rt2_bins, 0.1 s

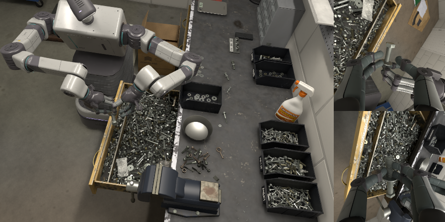R 628 222 254, -20 54 -82, -38 73 57, 9, tips 0 -14 145, 12 13 146, -12 13 146. L 662 272 291, 29 -50 -82, 45 -68 58, 26, tips 0 22 145, 12 -21 146, -12 -21 147. Camera 1351 498 1297, -59 -1 -81, -12 99 8

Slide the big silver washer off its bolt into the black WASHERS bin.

0 128 128 128 127 131 131 255 128 128 128 128 128 128 128 128 128 128 127 126 129 127 123 202 128 128 128 128 128 128 128 128 128
